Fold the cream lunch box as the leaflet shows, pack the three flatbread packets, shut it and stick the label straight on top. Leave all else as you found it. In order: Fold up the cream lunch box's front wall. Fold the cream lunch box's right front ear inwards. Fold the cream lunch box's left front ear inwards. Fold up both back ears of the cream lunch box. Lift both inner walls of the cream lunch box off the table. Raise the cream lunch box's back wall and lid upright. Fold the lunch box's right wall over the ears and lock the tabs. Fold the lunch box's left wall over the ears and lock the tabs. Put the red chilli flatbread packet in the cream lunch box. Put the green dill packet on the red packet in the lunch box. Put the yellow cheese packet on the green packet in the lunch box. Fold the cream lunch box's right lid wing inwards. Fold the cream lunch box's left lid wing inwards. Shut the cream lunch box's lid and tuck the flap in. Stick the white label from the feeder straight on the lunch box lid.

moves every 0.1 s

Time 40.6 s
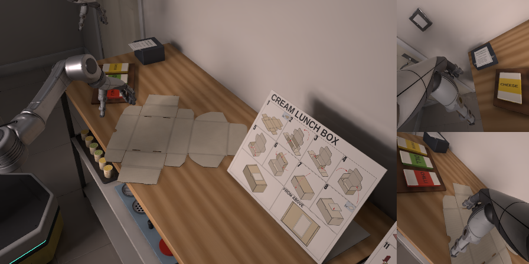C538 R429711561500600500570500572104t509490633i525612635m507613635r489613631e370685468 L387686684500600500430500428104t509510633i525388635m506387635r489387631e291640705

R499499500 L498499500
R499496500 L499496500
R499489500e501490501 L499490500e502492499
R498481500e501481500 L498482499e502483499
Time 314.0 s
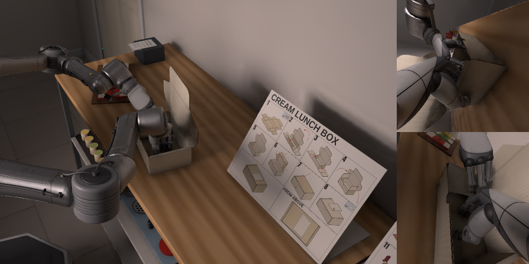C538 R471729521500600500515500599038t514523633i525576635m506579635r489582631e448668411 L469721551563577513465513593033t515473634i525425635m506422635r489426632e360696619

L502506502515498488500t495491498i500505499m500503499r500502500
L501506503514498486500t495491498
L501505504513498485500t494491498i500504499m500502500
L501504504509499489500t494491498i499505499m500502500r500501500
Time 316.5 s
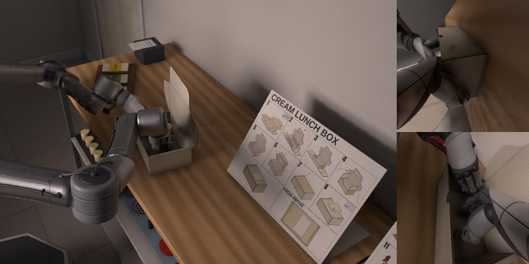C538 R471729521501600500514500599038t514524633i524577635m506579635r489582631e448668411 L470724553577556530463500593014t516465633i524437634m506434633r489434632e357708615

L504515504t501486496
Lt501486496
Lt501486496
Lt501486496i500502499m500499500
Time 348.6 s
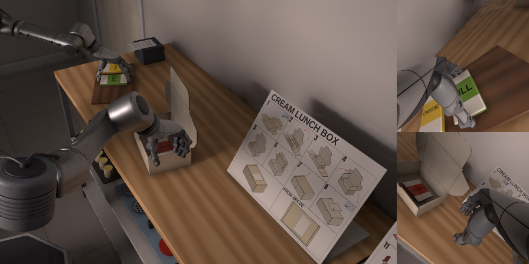C538 R482692472500600500576500565057t513514634i525587636m506587636r489587631e431628372 L413728638504600497401503489104t508514630i525385634m506386634r489386631e300660630

Lt500487503i499509503m500505501
Lt499489502
Lt499489502i500510503
Lt499490502
L499498499t499490502
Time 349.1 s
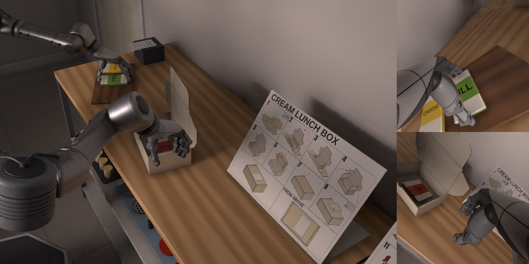C538 R482692472500600500576500565057t513514634i525587636m506587636r489587631e431628372 L413728638503600497401503489104t508513631i525385634m506386634r489386631e300660630

L499485499t499490502
L500468499t499490502
L500454499t498489502
L501449496t498489502
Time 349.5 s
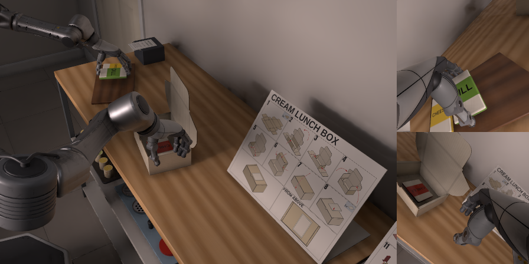C538 R482692472500600500576500565057t513514634i525587636m506587636r489587631e431628372 L413717638503600497401503489104t508513631i525386634m506386635r489386631e299653633

L505455488500503500500t498489502
L510466478500507501500t498490502
L516479467500511501500t498490502
L520489459499514500500t498490502
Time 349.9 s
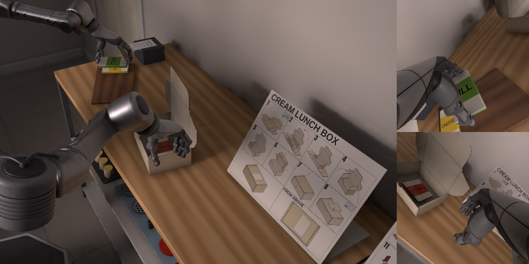C538 R482692472500600500576500565057t513514634i525587636m506587636r489587631e431628372 L418703630502600497400502498104t508514631i525386634m506386635r489386631e303646634

L523495453499516500500t498489502
L524497451500516500500t498489502
L524497450500516499500t498490502
L524497450499516499500t498490502
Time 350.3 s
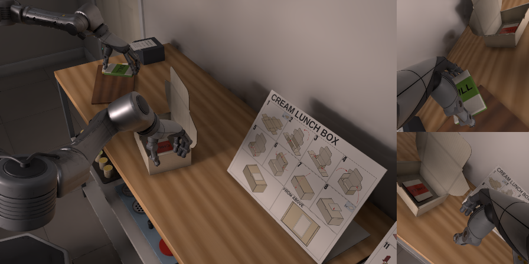C538 R482692472500600500576500565057t513514634i525587636m506587636r489587631e431628372 L428702610501600497402502521104t508513631i525386634m506386635r489386631e316652634

L524498450499516500500t498490502
L524498450500517500500t498490501
L524498450500517500500t498490501i499508502
L524498450500516499500t497490501
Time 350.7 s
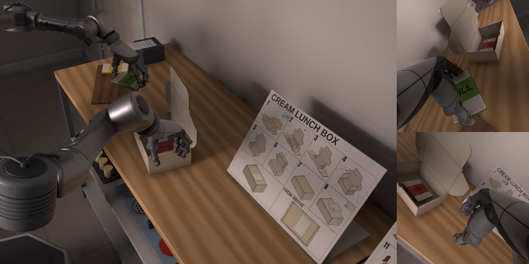C538 R482692472500600500576500565057t513514634i525587636m506587636r489587631e431628372 L438701589500600496410502544104t509512631i525386634m506386635r489385630e333658630

L524498449499516499500t497492501i499509502r500503501
L523499450499516500500t497492502m500506501
L523498450500516500500t497492502
L523499450500516499500t497490502r500503501
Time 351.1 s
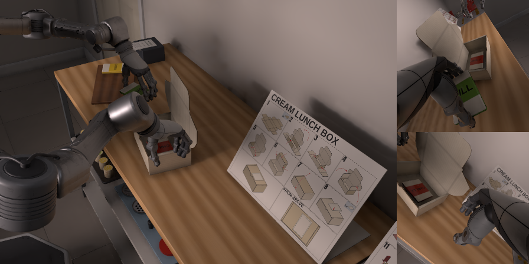C538 R482692472500600500576500565057t513514634i525587636m506587636r489587631e431628372 L449701568499600496423502564104t508515631i525388634m506387635r489387631e351661622

L523499450500517499500t497488502i500506502m500503500r500504501
L523499451500516499500t497489502
L523499450499516499500t497491501i500508502m500505500r501503501
L523499450499516500500t496492501i499510503
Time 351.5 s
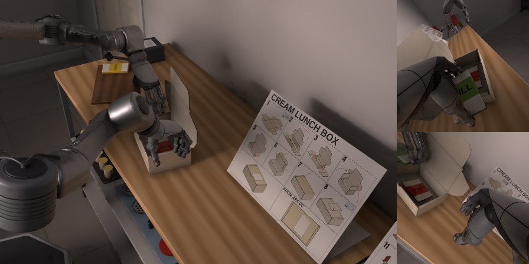C538 R482692472500600500576500565057t513514634i525587636m506587636r489587631e431628372 L459702547498600496441502581104t508513631i525386634m506386635r489386631e370662610

L522500451500516500500t496492501r500504501
L521503454500515499500t496492501m500506501r500505501
L516516467500511499500t496491501i499509502
L511530480500506499500t496491501r500504501
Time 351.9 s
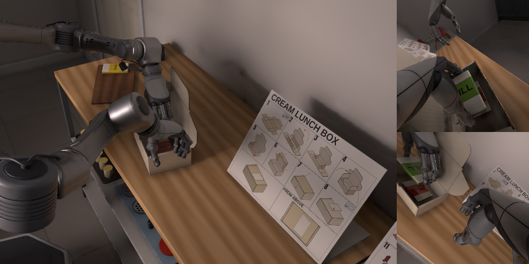C538 R482692471500600500576500565057t513514634i525587636m506587636r489587631e431628372 L469705528497600497460502591104t508513631i525387634m506386635r489386631e385662595

L505543492t496491501
L501548499t496491501
L499541502500500499500t496491501
L499527502t496491501e499510493
